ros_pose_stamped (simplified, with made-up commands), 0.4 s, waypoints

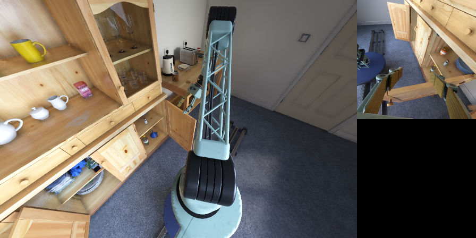R 510 -530 813, 26 61 -75, 91 -40 -1, 100. Camera 28 148 1584, 41 -53 -74, -79 -61 0
pose: {position: {x: 0.5096, y: -0.5297, z: 0.8126}, orientation: {x: -0.784, y: -0.508, z: -0.295, w: 0.200}}
gripper: {position: 0.1005}

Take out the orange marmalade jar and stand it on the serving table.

pose: {position: {x: 0.6021, y: -0.4156, z: 0.7824}, orientation: {x: -0.806, y: -0.365, z: -0.434, w: 0.170}}
